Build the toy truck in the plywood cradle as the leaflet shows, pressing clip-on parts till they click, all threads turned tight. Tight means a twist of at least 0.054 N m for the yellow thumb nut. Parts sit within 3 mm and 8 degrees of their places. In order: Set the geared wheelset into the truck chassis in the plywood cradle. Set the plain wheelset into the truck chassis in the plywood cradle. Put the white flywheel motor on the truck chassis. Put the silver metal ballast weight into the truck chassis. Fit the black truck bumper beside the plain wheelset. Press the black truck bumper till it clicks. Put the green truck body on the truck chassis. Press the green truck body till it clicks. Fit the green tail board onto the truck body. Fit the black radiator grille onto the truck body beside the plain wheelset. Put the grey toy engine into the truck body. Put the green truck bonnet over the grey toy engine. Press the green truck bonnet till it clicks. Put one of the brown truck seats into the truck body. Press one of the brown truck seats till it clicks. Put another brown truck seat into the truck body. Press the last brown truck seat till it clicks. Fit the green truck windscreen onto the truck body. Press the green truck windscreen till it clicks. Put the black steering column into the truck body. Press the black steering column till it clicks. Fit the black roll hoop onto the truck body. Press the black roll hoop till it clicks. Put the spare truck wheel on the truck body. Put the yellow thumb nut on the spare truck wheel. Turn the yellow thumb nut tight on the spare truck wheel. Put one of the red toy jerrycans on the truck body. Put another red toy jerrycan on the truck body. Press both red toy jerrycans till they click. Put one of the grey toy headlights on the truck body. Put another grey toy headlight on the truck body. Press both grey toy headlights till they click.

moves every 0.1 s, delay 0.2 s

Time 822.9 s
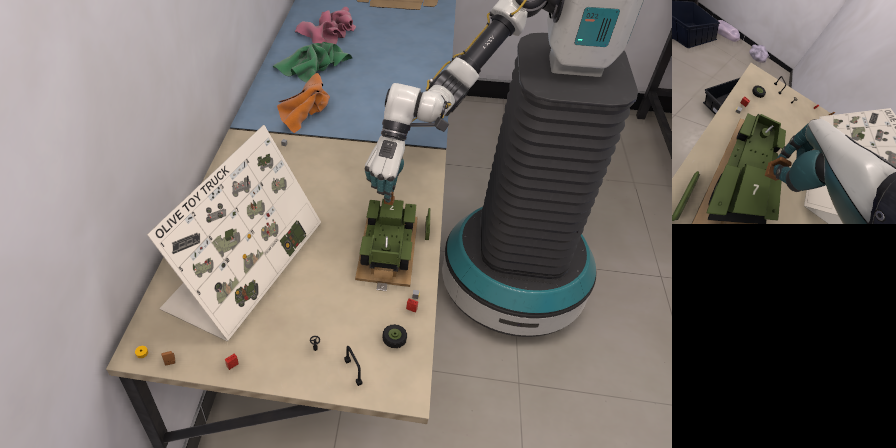C545 R529736512500600497461497408000t515538624i517555625m506545563r490542556l478541551e577720602

R497522488499495501500
R500519500
hold
hold
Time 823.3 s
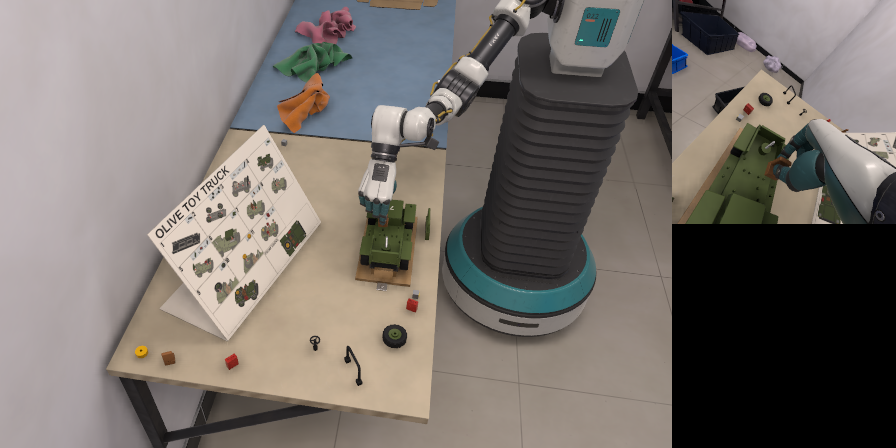C545 R526744502500600496472496404000t516538624i517555625m506545562r490543556l478541551e580712589

hold
hold
R502499501500499500500
R502500502500498501500
R501504502
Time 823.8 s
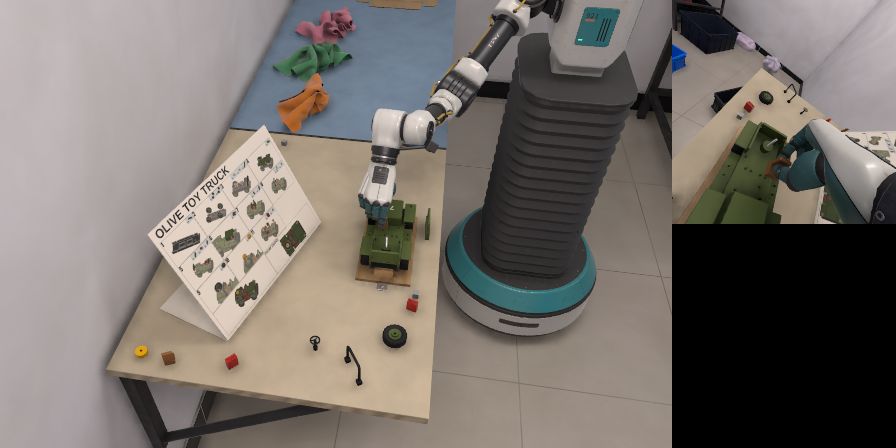C545 R526745502499600495472495404000t516538624i517555625m506545562r490543556l478541551e580714590

R501508502
R502511501
R502510501
R501505501
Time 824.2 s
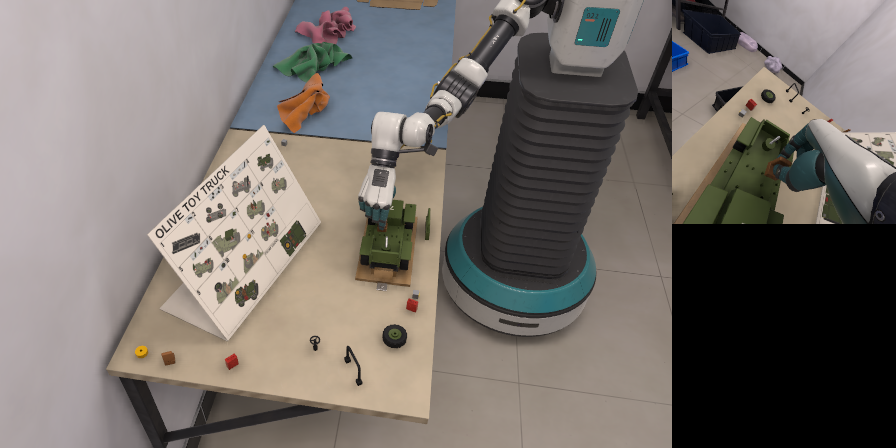C545 R526748503498600496474495404000t516538624i517555625m506545562r490543556l478541551e580715590

R501501501
hold
hold
hold
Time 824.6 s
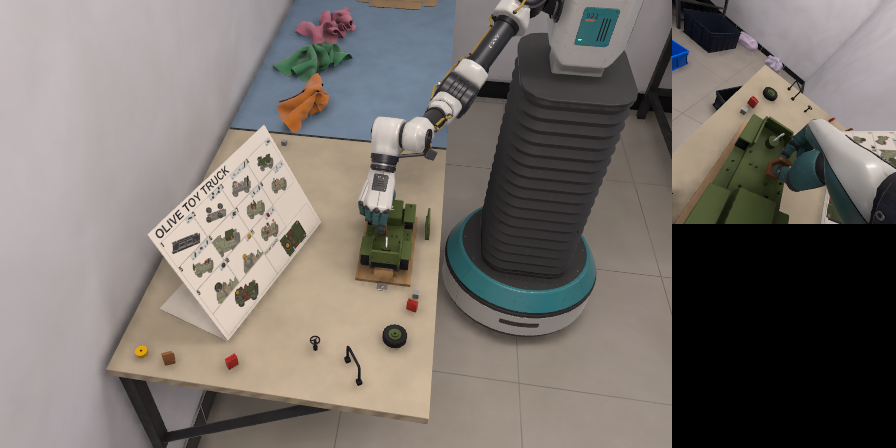C545 R526750503498600495474495404000t516538624i517555625m506545562r490543556l478541551e581715590

hold
hold
R502497502
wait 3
R501498501501499499500
hold
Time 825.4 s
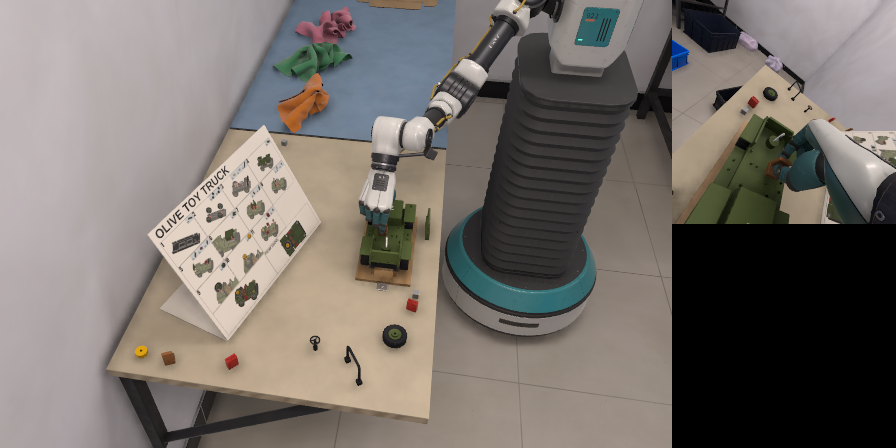C545 R526750503498600495474495404000t516538624i517555625m506545562r490543556l478541551e581715591

R501502501501499499500
R502505501
R502504500
hold
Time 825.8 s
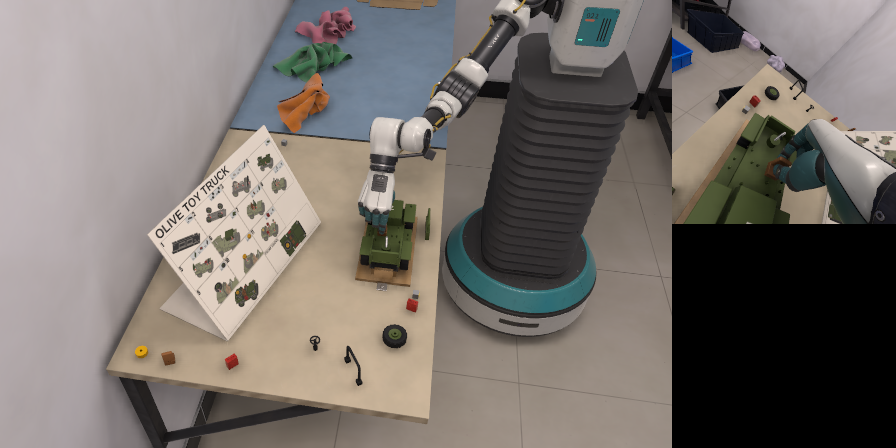C545 R526752503500600497475497403000t516538624i517555625m506545562r490543556l478541551e581714590

R501498501
hold
hold
Rt501506498i500494498
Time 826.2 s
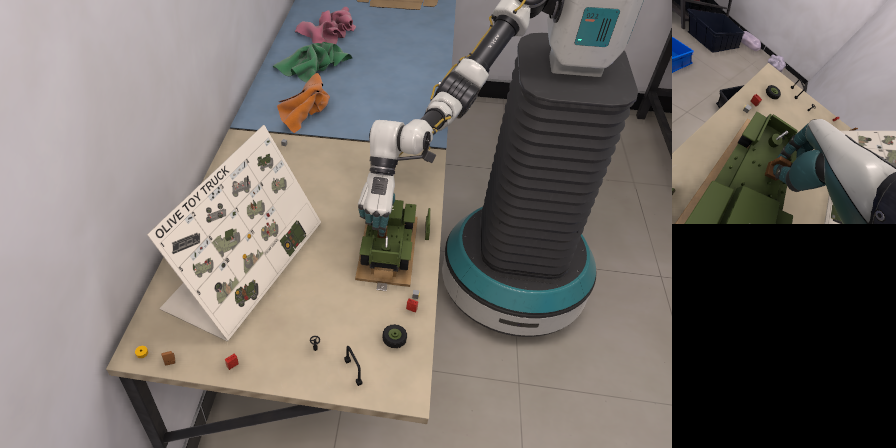C545 R526752503500600497475497403000t516538624i517555625m506545562r490543556l478541551e581714590

Rt499500500i500499500
Rt500498500i500502500
Rt500496500i500504500
hold
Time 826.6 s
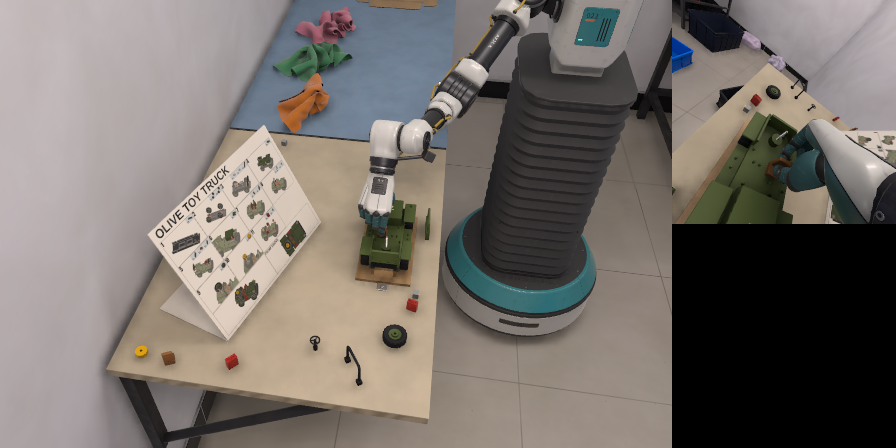C545 R526752503500600497475497403000t515536625i516556626m506545562r490543556l478541551e581714590

Rm500500501r500500501
Rm500500502r500497503l501498503
Rt500499500i499501500m500499507r500498506l500498505
Rm500499505r500499504l500499504
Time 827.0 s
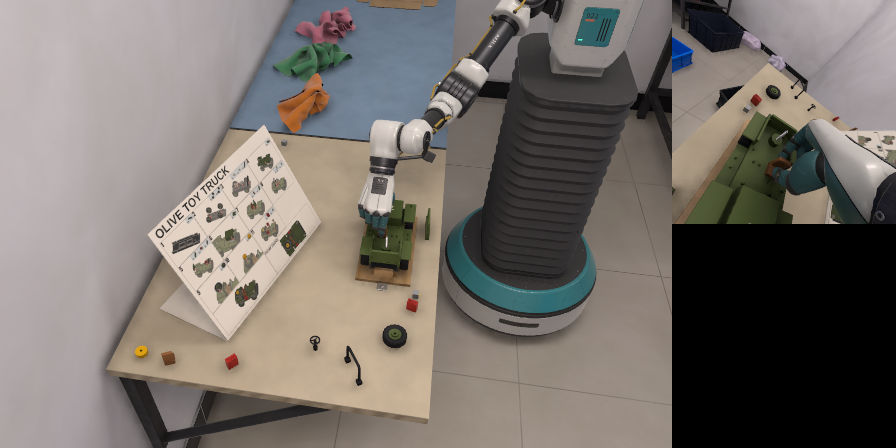C545 R526752503500600497475497403004t515534624i516560626m506545563r490542557l479541552e581714590

Rm500499507r500500503l500500502
Rm500500505r500500502l500500502
Rm500500505r500500502
Rr500500502
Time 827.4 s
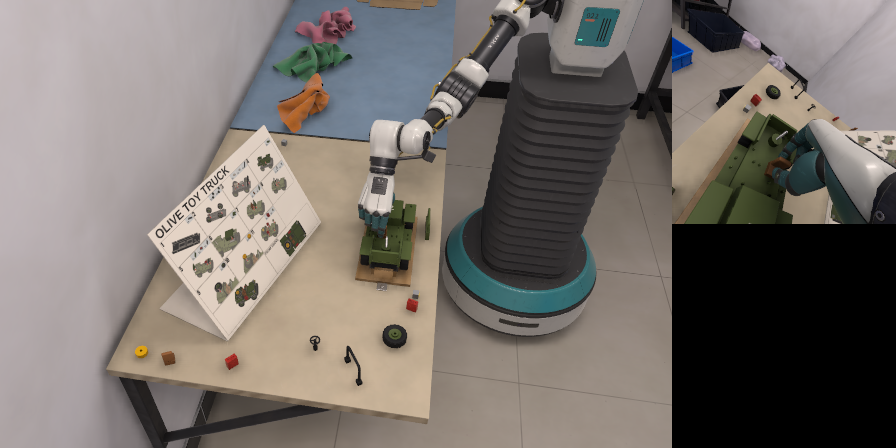C545 R526752503500600497475497403004t515533624i515561626m506543572r490540562l478539556e581714590

Rr500500502l501500502
R501499499502500500500r500500502
R501500498504500500500r500500502
R501503497l500500501
R501507499
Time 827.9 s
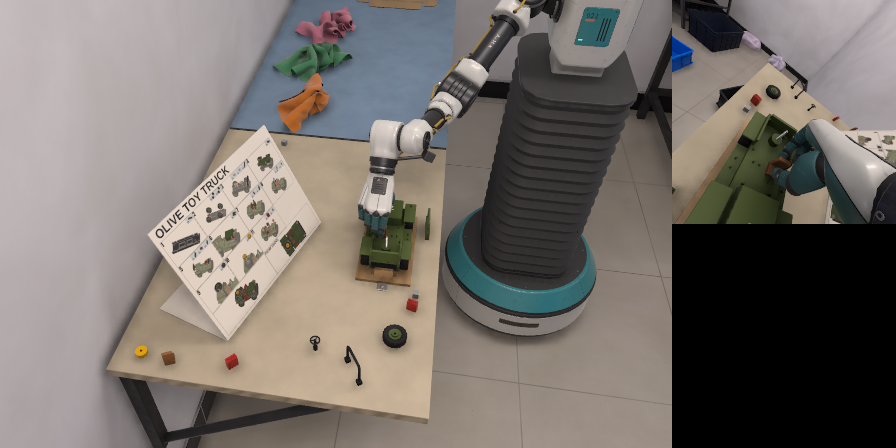C545 R526753502500600498475499403004t515533624i515561626m506544574r490540565l479539558e581712587

R501510500
R501513500
R502514500t500503500
hold
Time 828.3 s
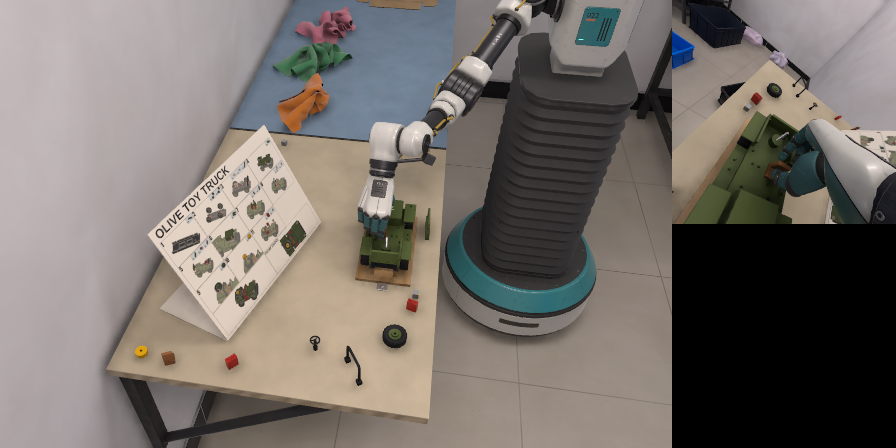C545 R525753502500600500475500403007t515531625i515561626m506544574r490540566l478539559e582710585

hold
R502506502t499504499
R503498503
R502488502t499503499
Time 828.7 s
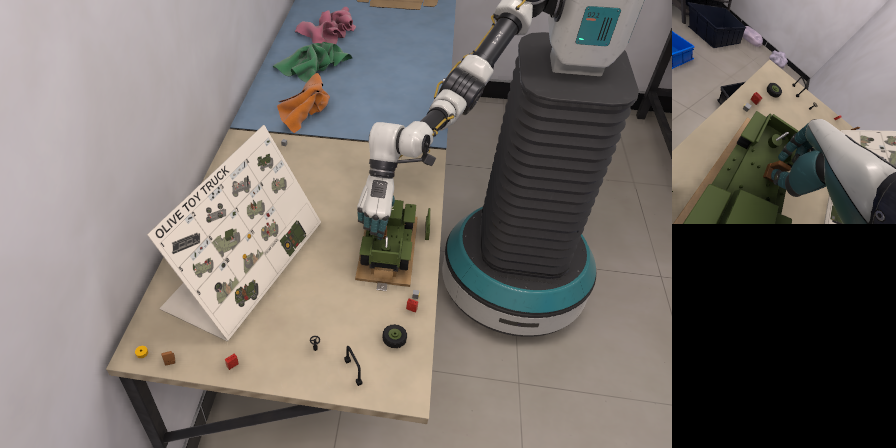C545 R526753502500600501475501403005t515532625i515561626m506544574r490540566l478539559e582710585

R502478501t500502500
R502472502t500501500
R502475502
R501485502t501500500
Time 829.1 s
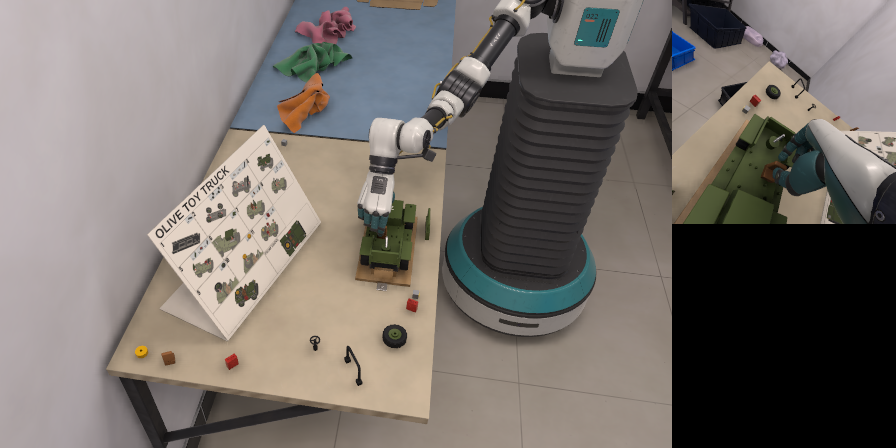C545 R526749502500600501475501403004t514533624i515561626m506544574r490540566l478539559e581711586

Rt501499500
hold
Rt500499500
R502498501
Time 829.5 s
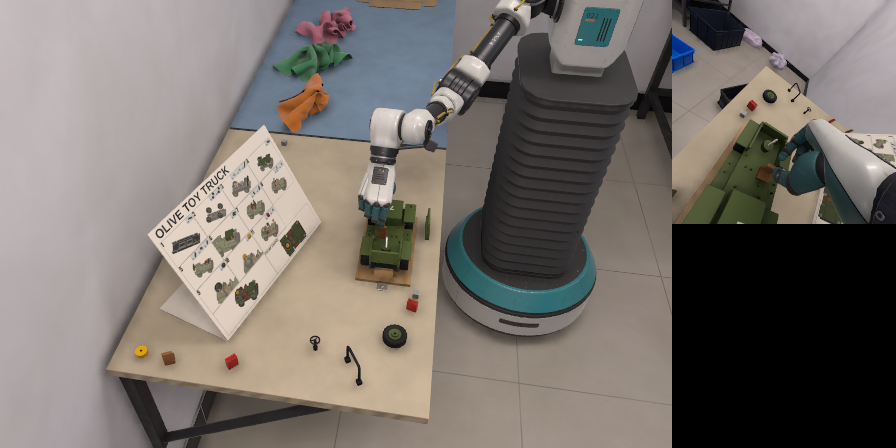C545 R526744502500600500475500403004t515533624i515561626m506544574r490540566l478539559e580710586

R502492502500501500500t500495500i500505500
R500482505500503500500
R496478511500508499500
R492485518499513498500
R490493524499518498500
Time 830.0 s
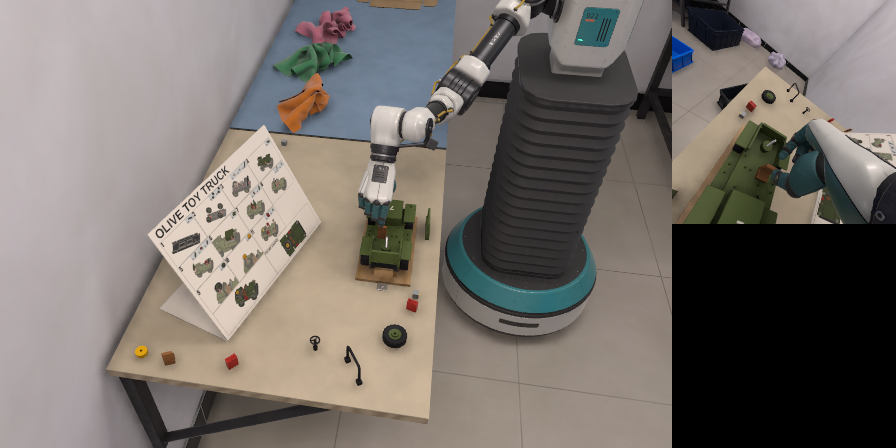C545 R526741503500600500473501404009t515530624i516564626m506544574r490540566l478539559e580710586

R489497526499520498500
R489498525499520498500
R488498525499520498500
R489498526499520498500
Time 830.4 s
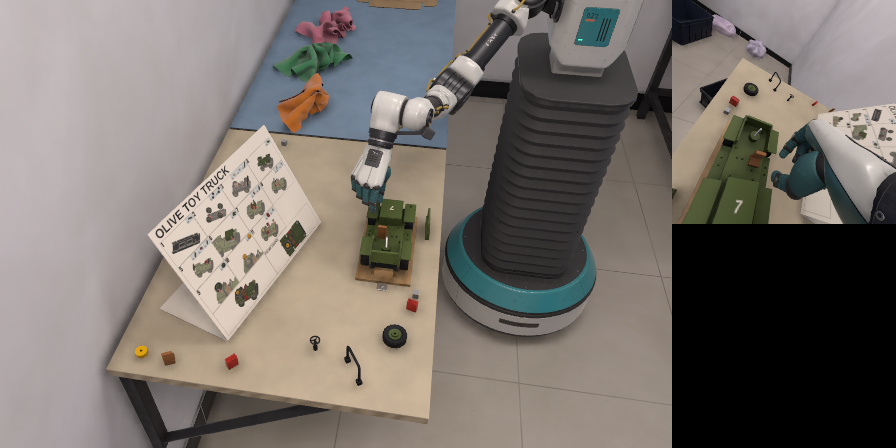C545 R522738511503600499452500412011t515529624i516565626m506544574r490540566l478539559e577714594

R489498526499521498500
R489498526498520498500
R489498526498520498500
R488498526498520499500
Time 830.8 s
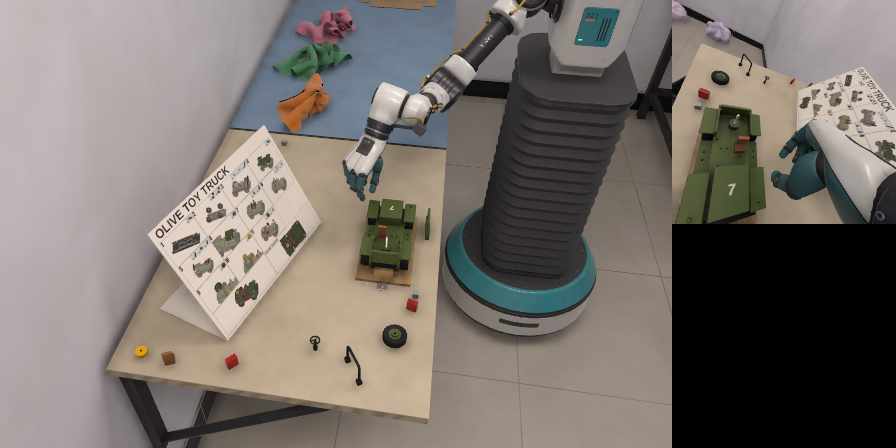C545 R517738522505600495427500432011t515528624i516565626m506544574r490540566l478539559e573719606

R488498526499520499500
R489499526499520499500
R489498526498520499500
R489498526498521499500
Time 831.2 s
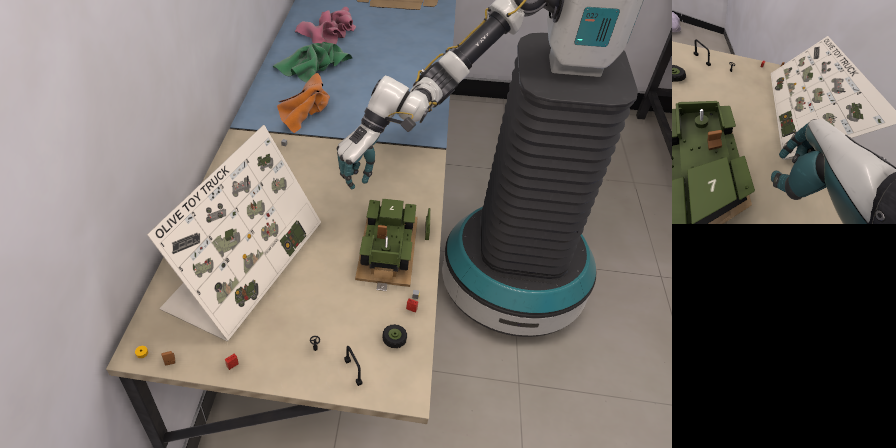C545 R512738533505599491411500455011t515528624i516565626m506544574r490540566l478539559e570720614

R489498526498521499500
R489499526498520499500
R490500525498519500500
R492505520498515500500
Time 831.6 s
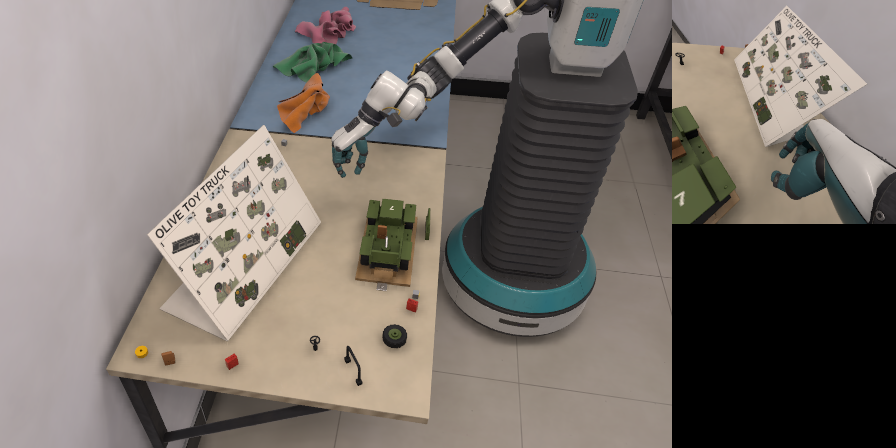C545 R507738542503599487402500479011t515528624i516565626m506544574r490540566l478539559e567719620

R496516512499509500500
R500518505500504500500
R502511501
hold
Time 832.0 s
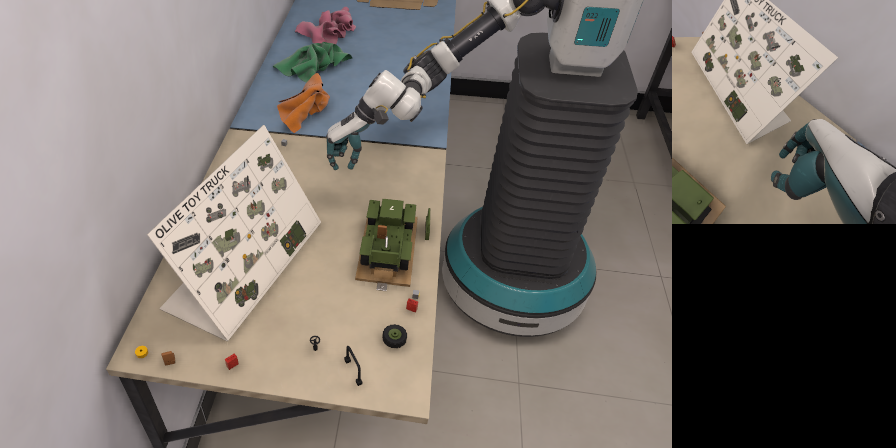C545 R504741549500599484400500500011t515528624i516565626m506544574r490540566l478539559e566719626

hold
hold
B501500500
R501498501 B506500500
B512501500
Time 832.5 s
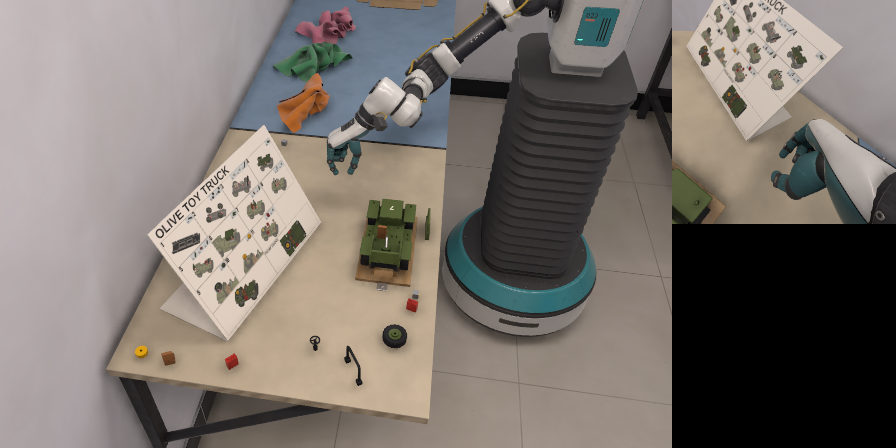C545 R504744549500599484400500501011t515528624i516565626m506544574r490540566l478539559e567720626

B519501500
B525501501
B530501501
B535501501
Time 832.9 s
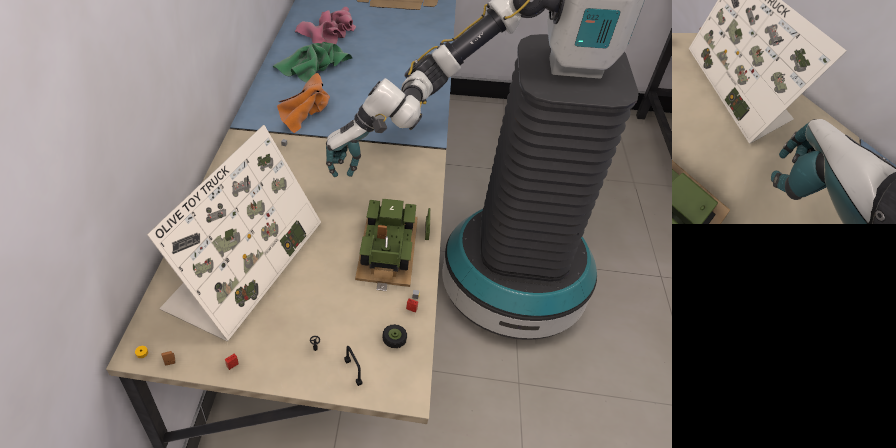C545 R503744546500599484400500501011t515528624i516565626m506544574r490540566l478539559e566720621

B540502500
B544502500
B546502501
B549502501
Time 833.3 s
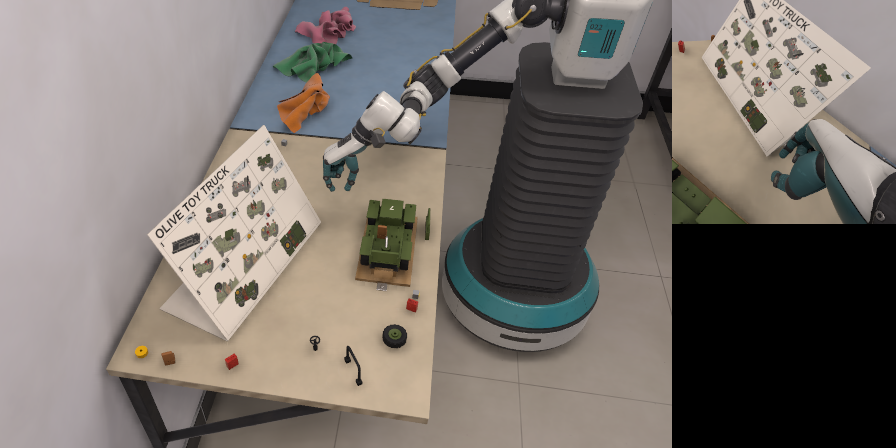C545 R501744529500599484400500501011t515528624i516565626m506544574r490540566l478539559e563720602

B551502501
B553502501
B553502501
B551502501
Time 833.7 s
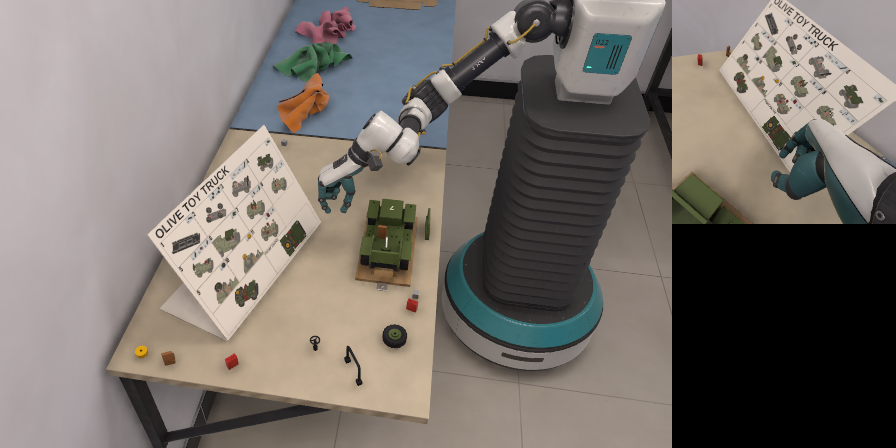C545 R498744508500599484400500500011t515528624i516565626m506544574r490540566l478539559e559720581

B550502501
B548502500
B544502500
B540502501
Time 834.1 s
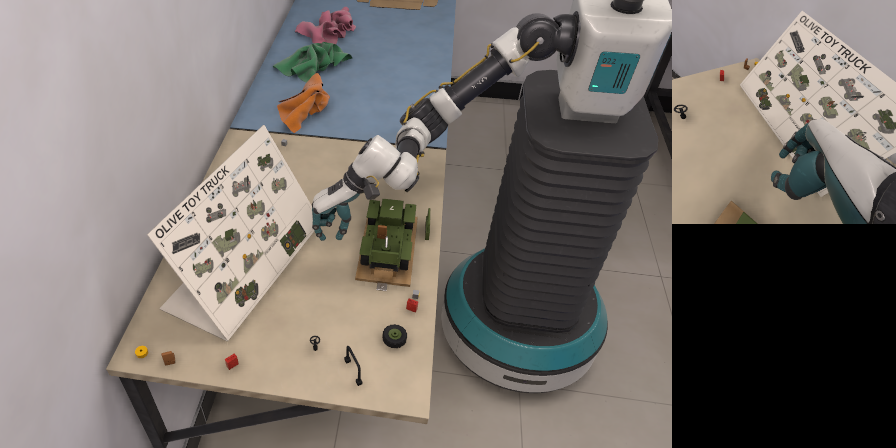C545 R495744488500599484400500500011t515528624i516565626m506544574r490540566l478539559e557720565

B535501501
B530501500
B525501500
B519501500
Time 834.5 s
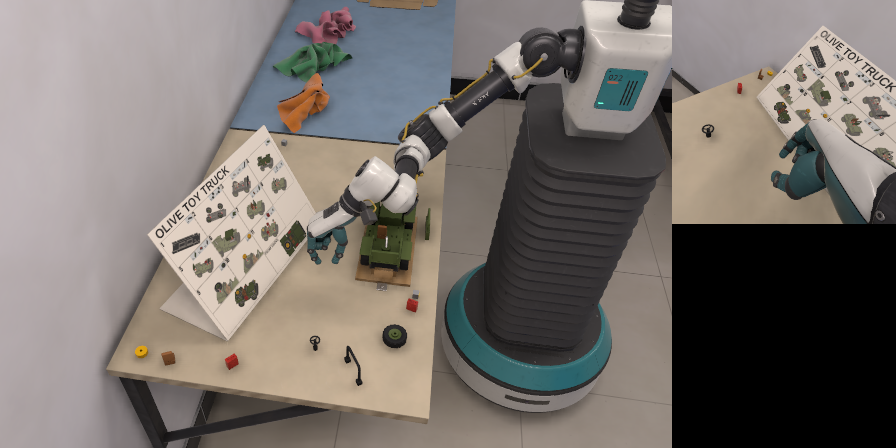C545 R492744471500599484400500500011t515528624i516565626m506544574r490540566l478539559e554720548

B513500501
B506500500
B504499500
B506497500
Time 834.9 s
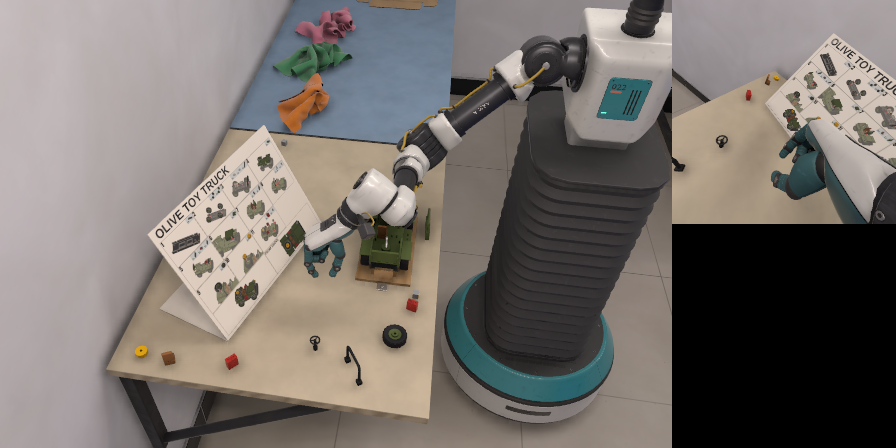C545 R491744462500599484400500500011t515528624i516565626m506544574r490540566l478539559e553720540

B512495500
B519492500
B526489500
B531486501
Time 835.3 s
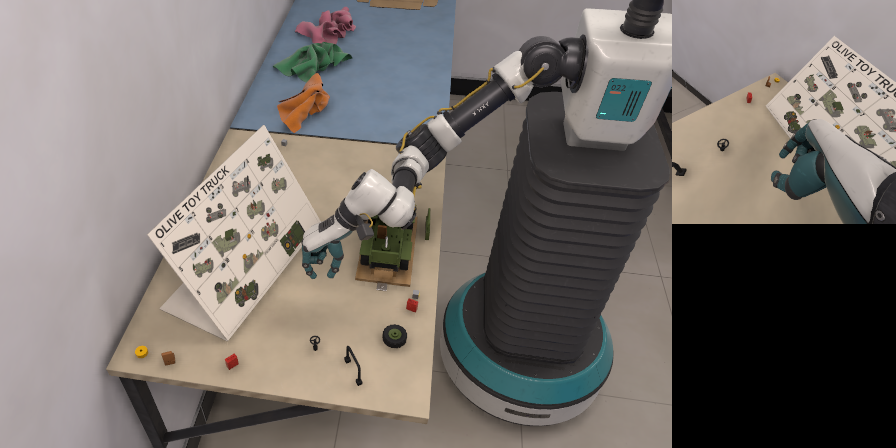C545 R490744461500599484400500500011t515528624i516565626m506544574r490540566l478539559e551720537

B535484501
B540482500
B543481500
B547479500
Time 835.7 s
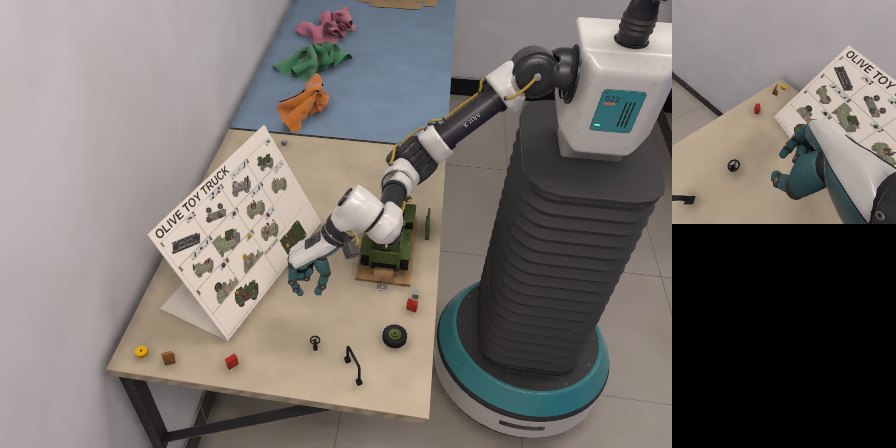C545 R482744448500599484400500500011t515528624i516565626m506544574r490540566l478539559e544720525

B549478501
B551477501
B552477501
B552477500
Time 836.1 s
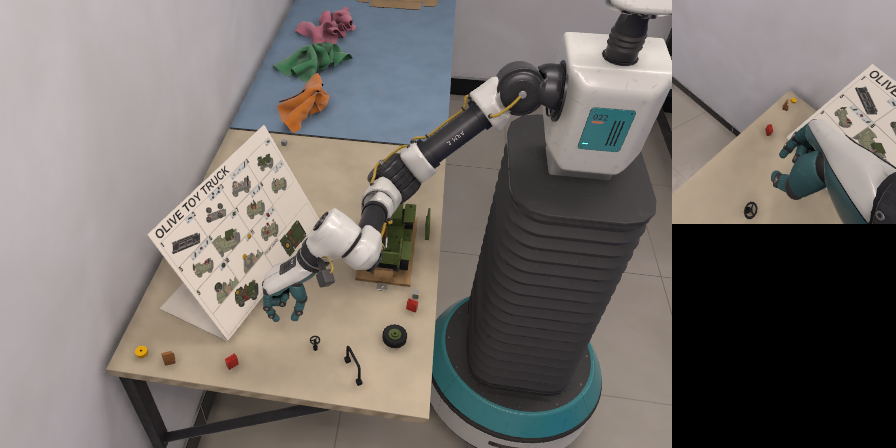C545 R468744428500599484400500500011t515528624i516565626m506544574r490540566l478539559e528720503

B552477500
B551477500
B548479501
B545480501
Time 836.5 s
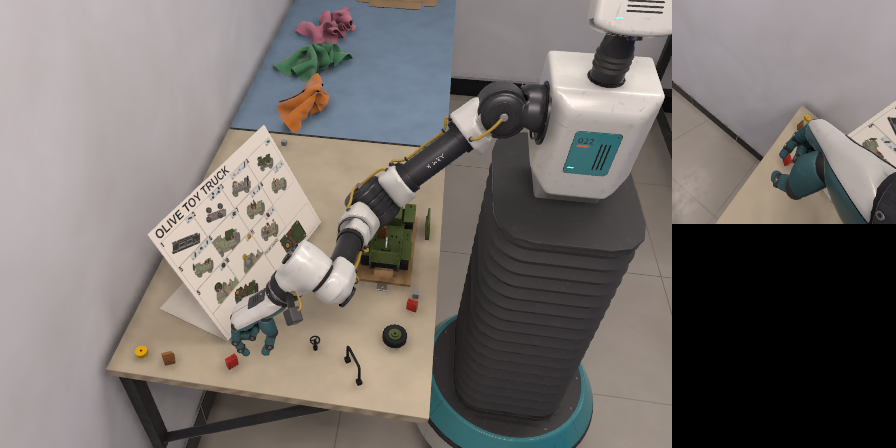C545 R454744409500599484400500500011t515528624i516565626m506544574r490540566l478539559e515720483

B542481500
B538483500
B533486500
B527488501
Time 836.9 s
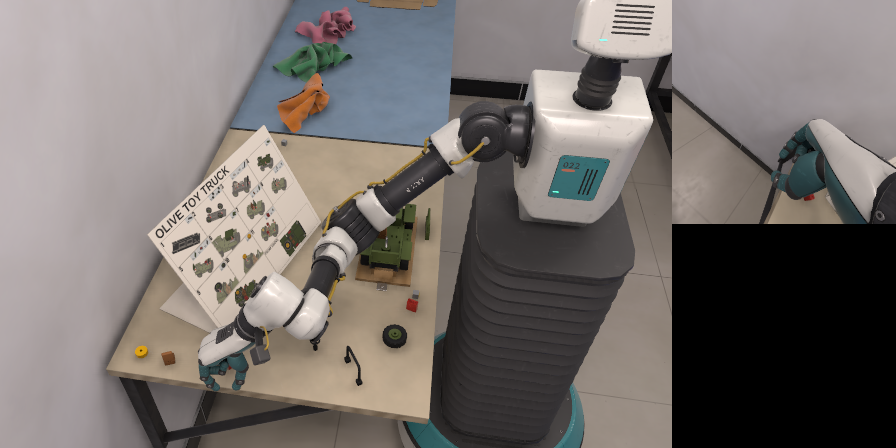C545 R443744392500599484400500500011t515528624i516565626m506544574r490540566l478539559e503720468

B521490500
B515493500
B509496500
hold
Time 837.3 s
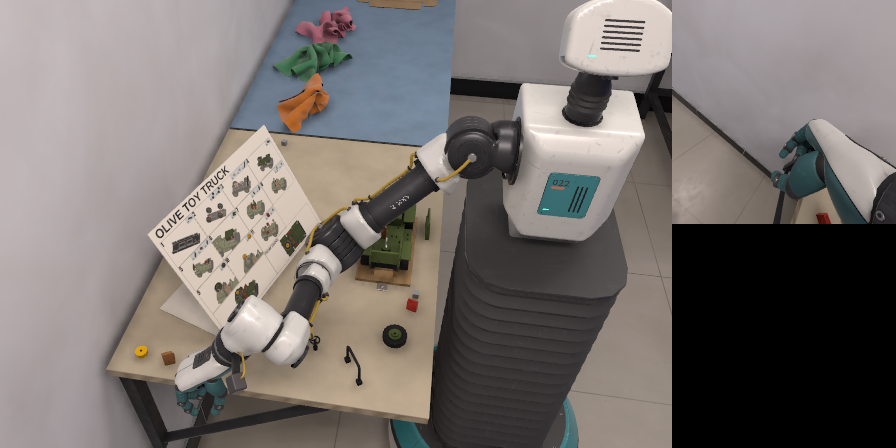C545 R437744382500599484400500499011t515528624i516565626m506544574r490540566l478539559e498720460

hold
hold
hold
hold
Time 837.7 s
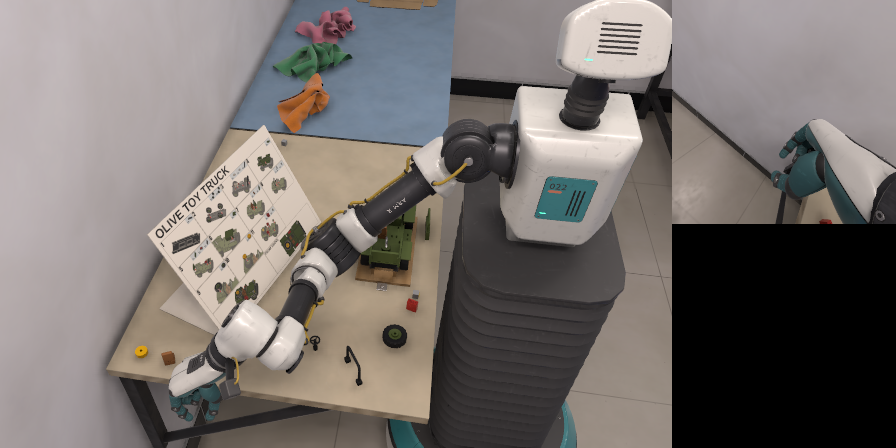C545 R435744381500599484400500499011t515528624i516565626m506544574r490540566l478539559e497720458

hold
hold
hold
R499499506499504500500
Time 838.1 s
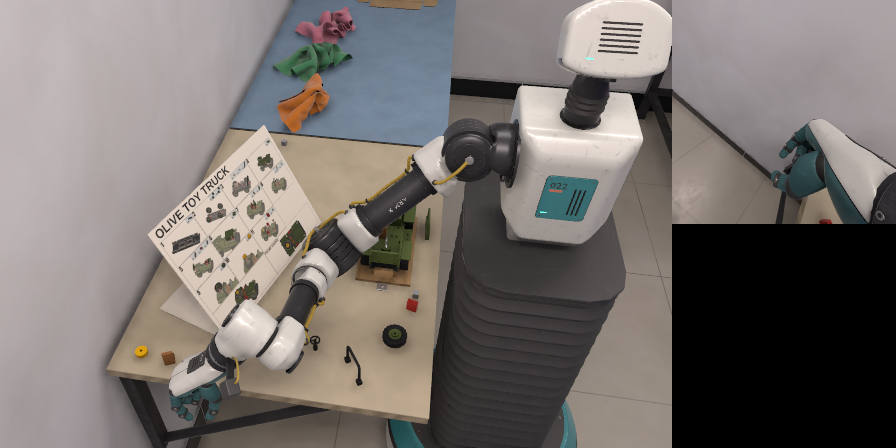C545 R435744381500599484400500499011t515528624i516565626m506544574r490540566l478539559e497720458

R496500511499508500500
R493502517499513500500
R491503521498516501500
R490504524498519501500
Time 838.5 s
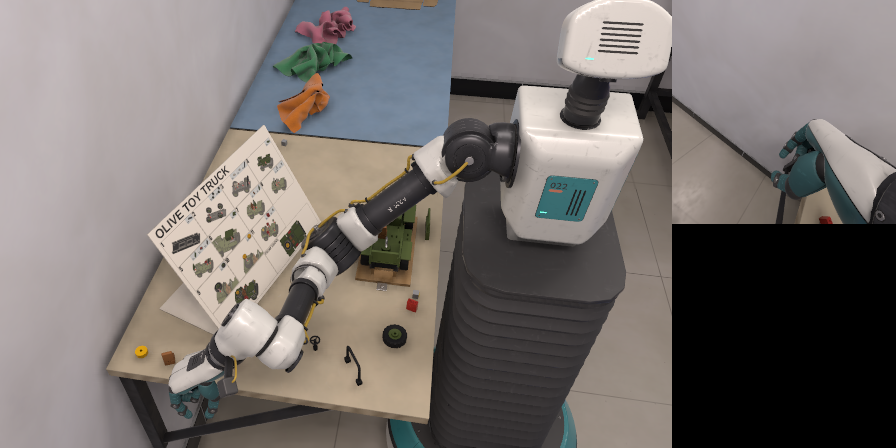C545 R435745383500599483400501505011t515528624i516565626m506544574r490540566l478539559e496720459

R489504525498519501500
R489503524498519501500
R490504524498519501500
R490504524498520501500
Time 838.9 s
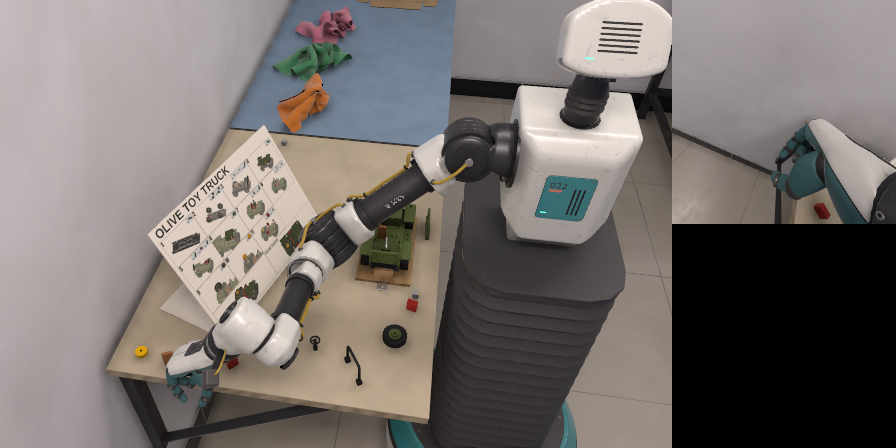C545 R430747391494598481404500529011t515528624i516565626m506544574r490540566l478539559e495719463

R489504524498519501500
R489504524498519501500
R490504524499519501500
R490504524499519501500
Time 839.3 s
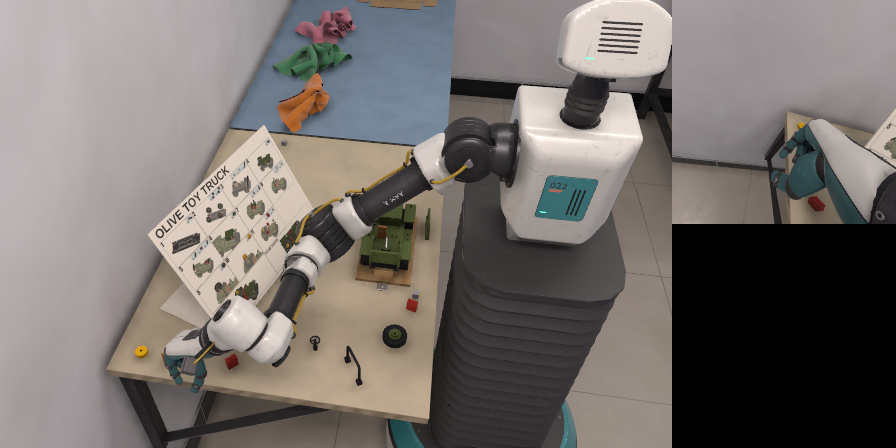C545 R425749401488597481415500553011t515528624i516565626m506544574r490540566l478539559e494717466

R490504524499519502500
R490504524499520502500
R490504524499520502500
R490504523499519502500
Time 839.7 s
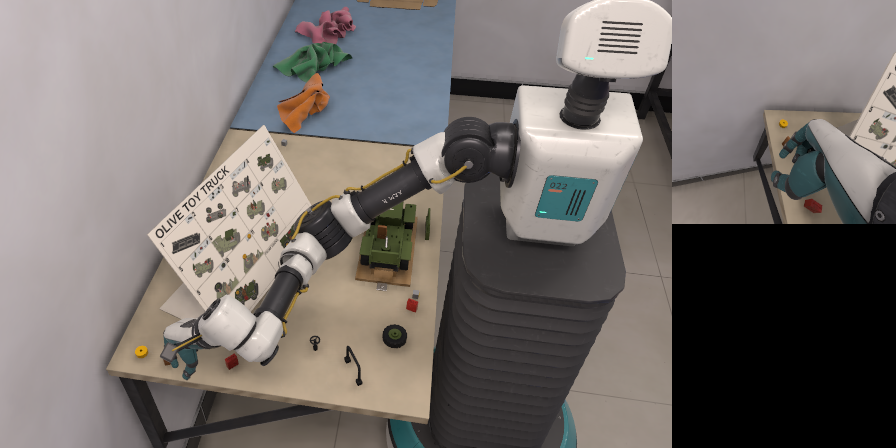C545 R421751410481597483432500573011t515528624i516565626m506544574r490540566l478539559e493716467

R490504523499518502500
R490504522499518502500
R491503521499518502500
R493503517500515502500
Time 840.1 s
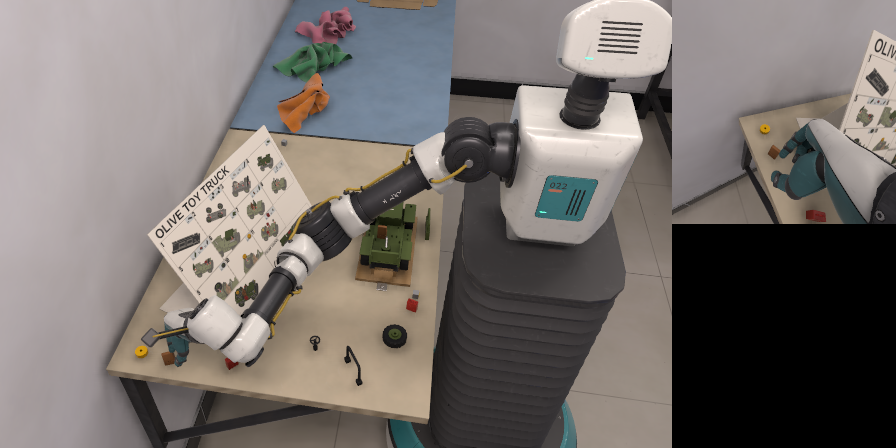C545 R416754420475596487455500589011t515528624i516565626m506544574r490540566l478539559e492716466

R496501513500510501500
R498500507500505501500
R500498504
hold
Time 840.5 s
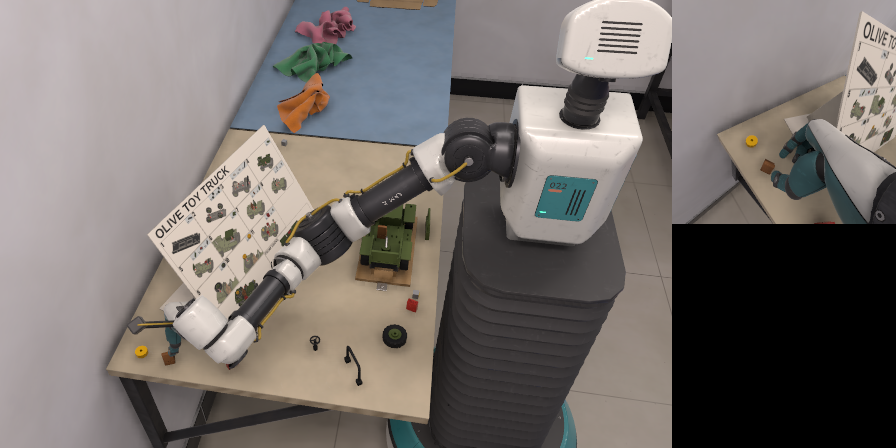C545 R413756427471595492474500597011t515528624i516565626m506544574r490540566l478539559e492715463

R502497501500500500500
hold
R500502500
R497511499
R496517498
